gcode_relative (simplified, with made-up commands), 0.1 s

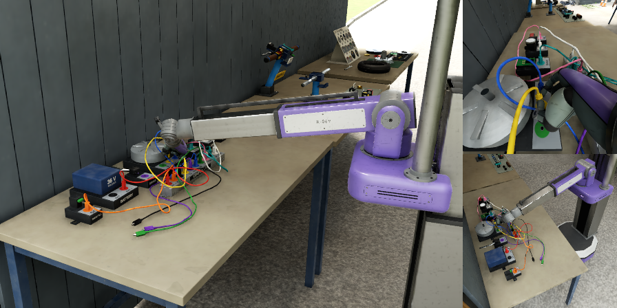R 882 -158 64, 61 -20 -77, -46 -88 -14, 0, tips 16 37 103, 18 60 105, 7 32 70, -8 29 63, -17 31 56. Base. Camera 87 1556 805, 27 -89 -37, -95 -30 1

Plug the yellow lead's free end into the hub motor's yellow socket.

G91 G1 X-0.5 Y0.2 Z-3.3 A-0.4 B-0.1 C0.0 S0.0
